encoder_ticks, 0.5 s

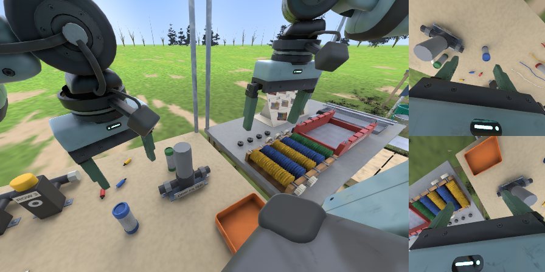R joints 46 132 12 122 140 -90 56, 314 -351 309, 0 0 -100, 41 91 0, 110. L joints 148 3 -87 87 -67 94 -87, 435 -63 257, 8 -1 -100, -14 99 -2, 80. Torso joints 356. Base. Camera 199 -56 455, 64 -53 -56, -64 -77 0
2569,3551,2190,3440,3641,1024,2682,110,3733,2084,1057,3035,1282,3123,1059,80,356,0,0,2048

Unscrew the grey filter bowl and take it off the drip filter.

2215,3648,2419,3320,3615,1151,3368,110,3748,2143,1031,3124,1207,3019,1267,80,354,0,0,2048
